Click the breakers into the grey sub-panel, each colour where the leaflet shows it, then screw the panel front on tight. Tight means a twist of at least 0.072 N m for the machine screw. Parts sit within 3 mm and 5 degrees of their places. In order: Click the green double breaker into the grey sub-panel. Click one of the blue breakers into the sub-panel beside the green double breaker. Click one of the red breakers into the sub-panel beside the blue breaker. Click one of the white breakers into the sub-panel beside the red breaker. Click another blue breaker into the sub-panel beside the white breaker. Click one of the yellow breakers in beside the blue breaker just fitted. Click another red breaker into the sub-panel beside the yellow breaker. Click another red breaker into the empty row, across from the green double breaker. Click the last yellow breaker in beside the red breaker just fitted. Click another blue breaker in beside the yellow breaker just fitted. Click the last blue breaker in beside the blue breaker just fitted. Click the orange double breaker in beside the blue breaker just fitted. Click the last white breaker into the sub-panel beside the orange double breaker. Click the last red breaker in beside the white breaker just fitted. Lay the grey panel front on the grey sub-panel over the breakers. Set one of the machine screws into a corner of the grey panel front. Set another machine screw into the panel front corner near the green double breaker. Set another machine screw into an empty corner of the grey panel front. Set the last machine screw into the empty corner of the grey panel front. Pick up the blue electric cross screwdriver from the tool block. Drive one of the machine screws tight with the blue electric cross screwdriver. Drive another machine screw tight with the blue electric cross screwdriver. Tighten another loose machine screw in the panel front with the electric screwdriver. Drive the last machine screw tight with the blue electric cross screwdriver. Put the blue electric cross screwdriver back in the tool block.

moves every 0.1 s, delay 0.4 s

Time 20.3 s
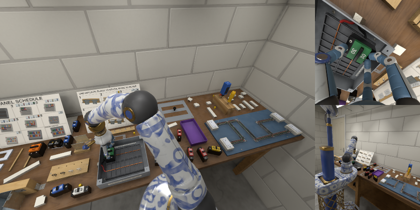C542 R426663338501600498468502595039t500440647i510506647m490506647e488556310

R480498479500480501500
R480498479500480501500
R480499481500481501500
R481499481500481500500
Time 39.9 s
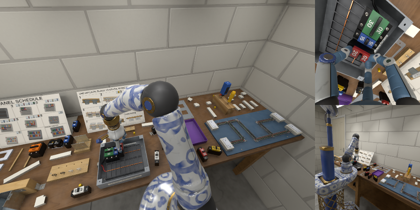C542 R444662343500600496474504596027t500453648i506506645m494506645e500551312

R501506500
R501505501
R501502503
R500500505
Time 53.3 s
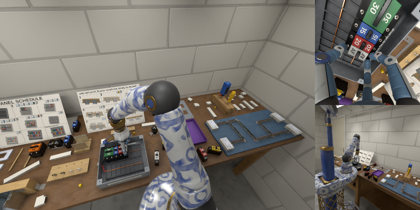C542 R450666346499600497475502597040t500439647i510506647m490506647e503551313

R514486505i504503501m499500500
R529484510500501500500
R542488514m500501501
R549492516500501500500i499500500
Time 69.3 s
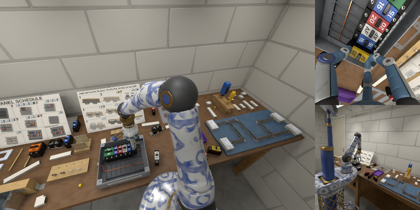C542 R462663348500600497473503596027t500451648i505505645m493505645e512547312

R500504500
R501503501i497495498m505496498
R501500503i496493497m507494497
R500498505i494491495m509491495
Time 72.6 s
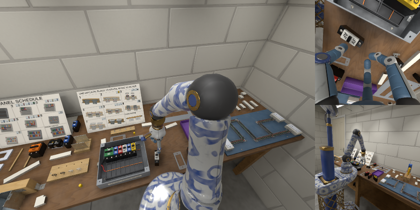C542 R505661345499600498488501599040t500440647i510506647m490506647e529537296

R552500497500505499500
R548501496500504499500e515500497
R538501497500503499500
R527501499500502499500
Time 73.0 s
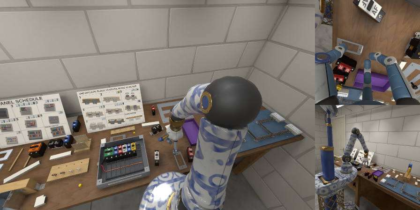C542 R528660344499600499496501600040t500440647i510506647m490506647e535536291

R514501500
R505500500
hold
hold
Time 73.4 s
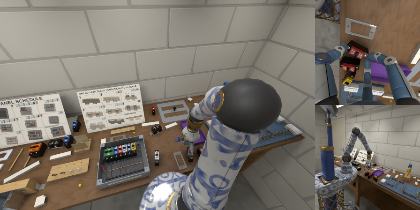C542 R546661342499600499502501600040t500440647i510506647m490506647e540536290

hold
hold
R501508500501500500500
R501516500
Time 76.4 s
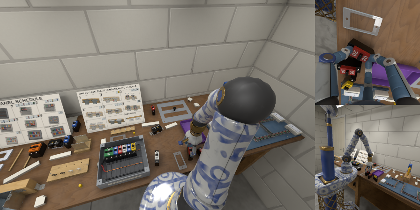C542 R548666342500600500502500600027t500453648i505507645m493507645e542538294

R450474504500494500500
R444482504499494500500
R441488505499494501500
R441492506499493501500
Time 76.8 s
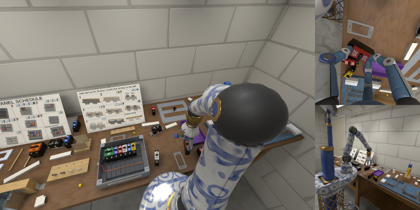C542 R537649343500600500498500600027t500453648i505507645m493507645e532533281

R442496506499493501500
R442498506500493501500
R442498506500494501500
R443499506500494501500
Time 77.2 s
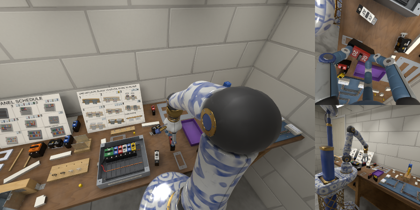C542 R513643345501600500489500599027t500453648i505507645m493507645e528533281

R444500506500494501500e493510532
R448502506500495501500
R461508504500497501500
R476513502
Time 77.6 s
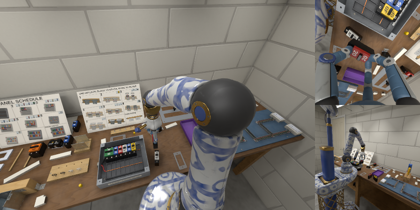C542 R488642348501600499479501598027t500453648i505507645m493507645e526536291

R489509501500499501500
hold
hold
hold
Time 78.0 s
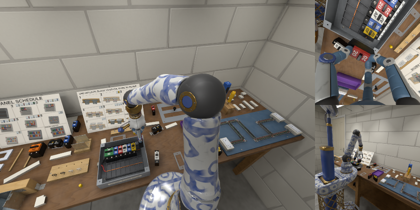C542 R472645349501600499475501597027t500453648i505507645m493507645e522540302

R498511499
R495523497499500501500
R495530498498499501500
R497532499498499501500
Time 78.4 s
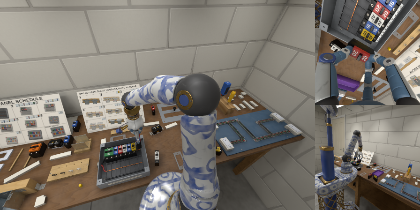C542 R471646349501600499474501597027t500453648i505507645m493507645e522541303

R497528499
R496522498
R497515498
R499510499
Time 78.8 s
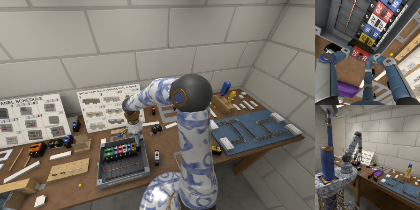C542 R469658349500600497473503596027t500453648i505507645m493507645e519545311

R500509500
R500508499
R500505499
Ri498492498m505492498
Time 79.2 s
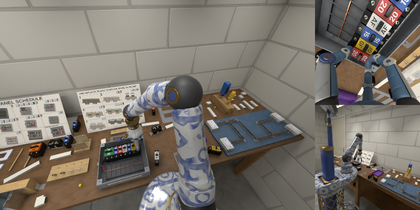C542 R468666348499600497473503596027t500453648i505507645m493506645e517548315

R499501501i497488497m508489497
R498499503i496484495m507486497
R497499504i493480492m506483495
Ri491479489m508480491
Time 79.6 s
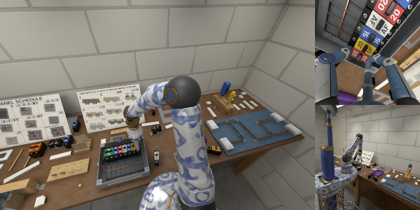C542 R468667349500600496473504596027t500453648i505507645m493507645e516549316

Ri490478487m510478488
hold
Rt500508499i504503500m496503500
Rt500472496i507506500m493505500
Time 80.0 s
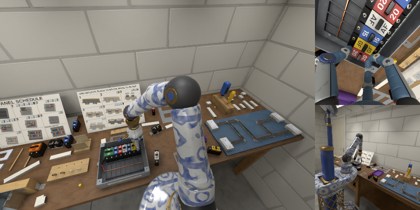C542 R468666349500600497473503596027t500451649i506505646m494505647e516548316

Rt500471495i508507500m492507500
Rt500471494i509506501m492506501
Rt500497499i502500501m499500501
Rt500512502i498497501m503497501
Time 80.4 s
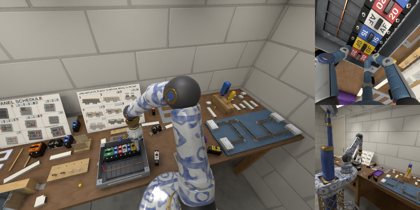C542 R467666350499600497473503596040t500439648i509507646m490507646e516549316

Rt500516503i496496500m507493500
Ri496497500m506492500
Rt500505501m507491499
Rm505493499
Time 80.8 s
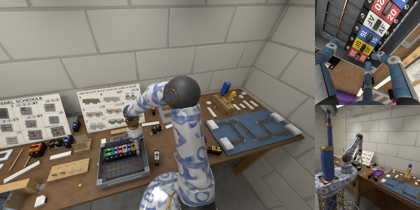C542 R467666350499600497473503596054t500427645i513509647m487509647e516549316

Rm503496498
R500501499m500499497
R500501499m493505500
R501499499m492506500
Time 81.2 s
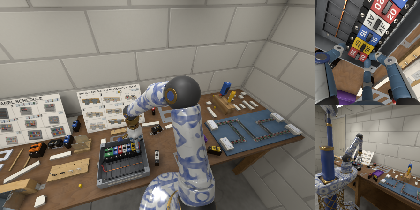C542 R467666350499600497473503596038t500438647i510507647m493503648e516549315

R505490499i500499500m493507499
R512481499m498502500
R527479499t500501500m502499500
R541484498t500502500i501500500m503497501
R550491497m503497500
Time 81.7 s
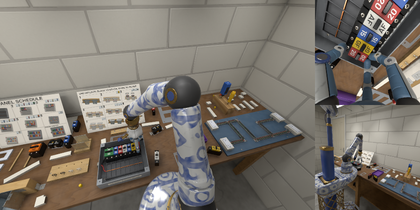C542 R468666349499600497473503596043t500438647i509507647m488507647e517548314

R553497496
R555501496500499499500e521491481
R555502495e519493482
R554502495
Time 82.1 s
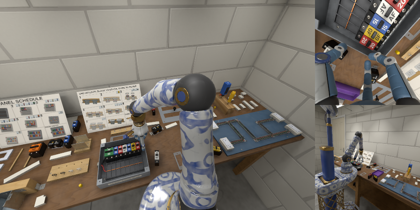C542 R481658349499600497473502596041t500439647i510506647m488507647e526541305

R553502495501500499500
R553502495501499499500
R552501495
R553501495
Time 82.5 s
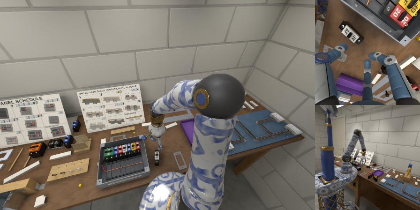C542 R504658347499600498472502596040t500440647i510506647m489506647e534538297

R554502495500500499500
R553502496
R551503497500499499500
R550503497
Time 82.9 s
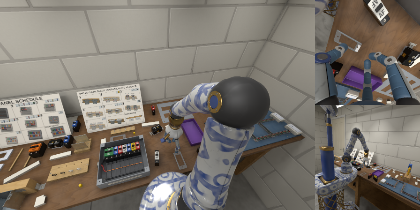C542 R527659345499600499471501596040t500440647i510506647m489506647e538536291

R549502497
R539501497501500499500
R527501498
R514501500
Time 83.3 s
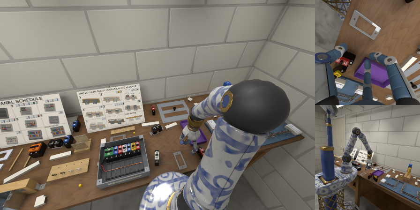C542 R549660343499600499470501595040t500440647i510506647m489506647e545537290

hold
hold
hold
hold
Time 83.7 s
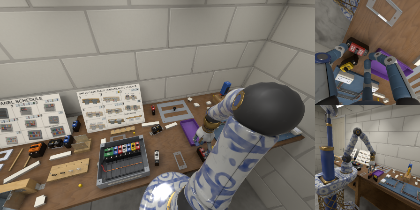C542 R564661342499600500470500595040t500440647i510506647m489506647e549538290

hold
R501508499e508503503
R502515498500499500500
R502517498
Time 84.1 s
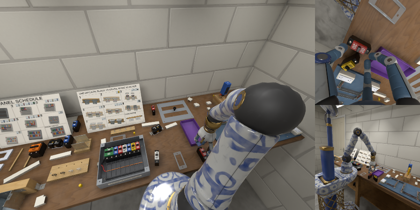C542 R565661342500600500470500595040t500440647i510506647m489506647e549538290

R501515499
R500512499
R500508499
R500504499
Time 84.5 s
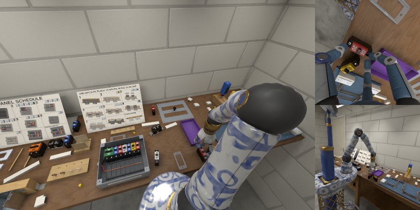C542 R565666341500600499469500595040t500440647i510506647m489506647e553540292

hold
Rm501500500
hold
Rt500513499i492495497m509496497
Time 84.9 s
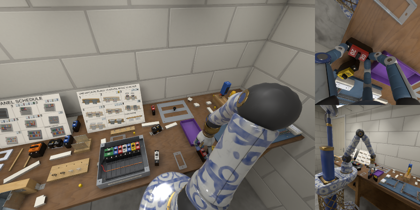C542 R565670341500600500469500595040t500440647i510506646m489506646e555541295

Rt500527500i489493496m512494496
Rt500525500
Rt500524500
Rt500527497
Rt500527495i492491495m507492495
Rm507490495
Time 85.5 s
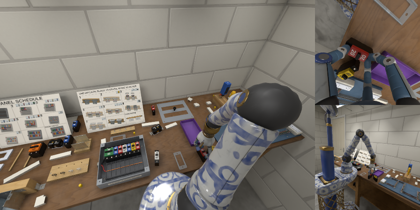C542 R565670341500600499469500595028t500449647i507505646m494505646e555541295

Rt500524495i493488494
R500502501
hold
hold
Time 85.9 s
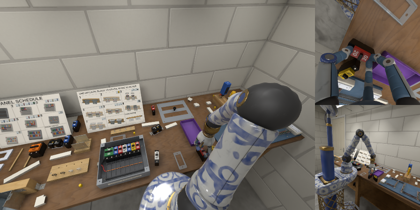C542 R565670341500600499469501595029t500454649i506509647m494509647e554541295

R499491501
R497478501
R491463499
R483455496
R471458493
R460466492
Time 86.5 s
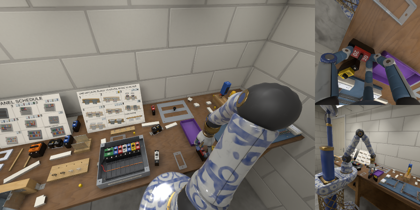C542 R565667341500600499469501595029t500455649i507509647m494509648e552539292

R453474492499501500500
R449481492
R446489490
R443494489
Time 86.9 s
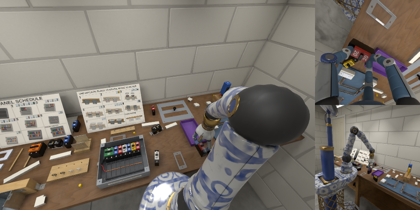C542 R556650339500600500470500595029t500455649i507509647m494509648e536533279

R443498489499501501500
R445499488e485501488
R446499489
R445499491
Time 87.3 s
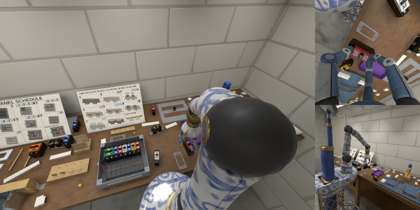C542 R534643335501600500470501596029t500455649i507509647m494509648e523532269

R444498492500501502500
R443498490
R443498489
R443499490499501501500
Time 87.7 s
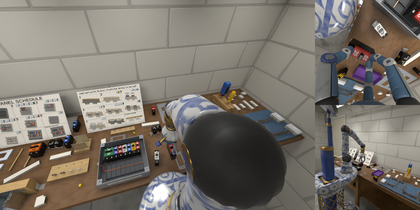C542 R511643331502600499471501596029t500455649i507509647m494509648e519533266

R443498492
R443496492
R443497491
R443499490500501501500
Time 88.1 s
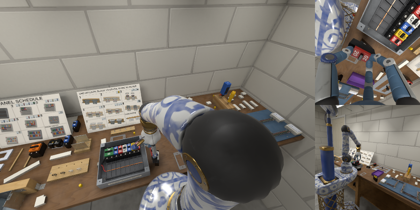C542 R487642326501600499473501596029t500455649i507509647m494509648e523533273

R444499490e478517542
R444498490
R446500490
R449503490
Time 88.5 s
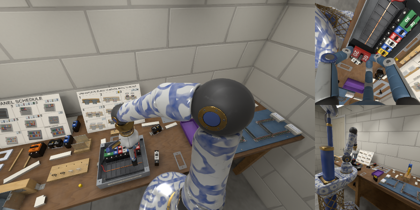C542 R463641322501600498473502596029t500455649i507509647m494509648e524537295

R462509493500501501500
R477513496
R490509499
hold
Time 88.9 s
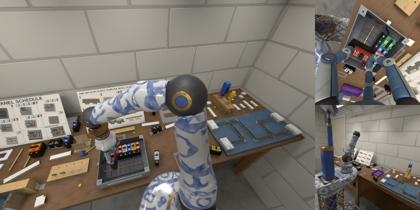C542 R440641318502600498474502597029t500455649i507509647m494509648e510545308

hold
hold
R500510499500500501500
R501522499
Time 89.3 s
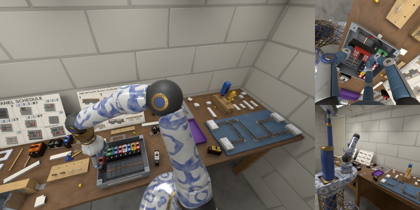C542 R431645316501600498475502597029t500455649i507509647m494509648e504549311

R500531500501499501500e492510511
R499533502e491512512
R499529502501500501500e490512509
R499523501
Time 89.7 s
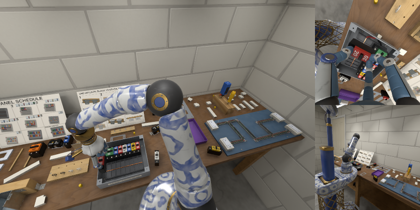C542 R431648317500600498475502597029t500455649i507509647m494509648e503550312

R499516500
R500511500
R500509500
R501508500
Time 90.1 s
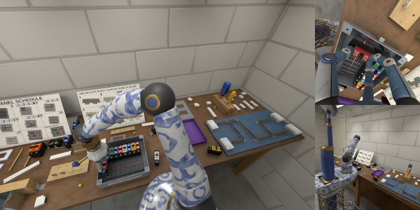C542 R430661317500600500475500597029t500455649i507509647m494509648e499555316

R500506500
hold
R498503504
R498500507
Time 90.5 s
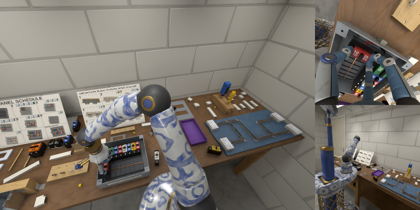C542 R430666317499600500475500597029t500455649i507509648m494509648e497556317

R498500507
Rt500525495i493490495m507491495
hold
hold
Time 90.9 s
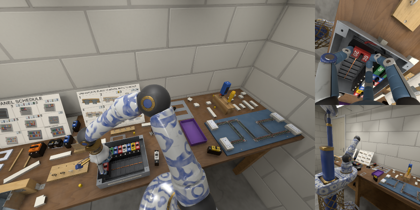C542 R430666318500600499474501597028t500454649i507508647m494508647e497557318

Rt500478498i503502500m497502500
Rt500470496i505502500m496502500
Rt500471495i505503500m496503500
Rt500485496i502501500m498501500
Rt500504500i499499500
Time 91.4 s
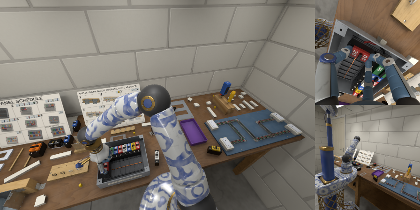C542 R430666318500600499474501597028t500452649i506507647m494507647e497557318

Rt500512502m500498500
Rt500514502i499498500
hold
Rt500505501
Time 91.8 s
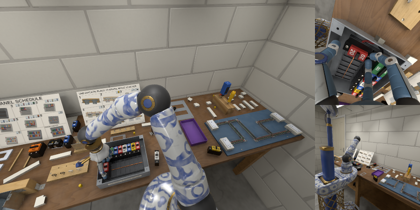C542 R430666319499600500475500597053t500423644i511509647m491508647e497557318

Rt500503500m500499500
hold
Ri501499500
R500499500
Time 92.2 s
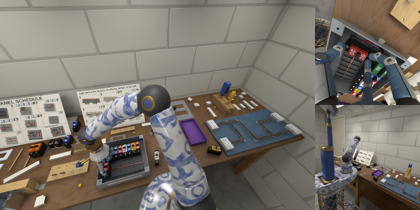C542 R430666319499600500475500597041t500437647i509507647m490507647e498557317

R500495501
R500491501
R500488500
R500488499
R500493499
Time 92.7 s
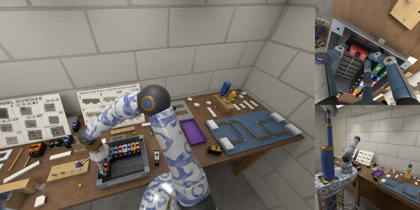C542 R430665319499600500475500597039t500440647i510506647m490506647e498556317

hold
hold
R509492501500499500500
R520485503500497500500
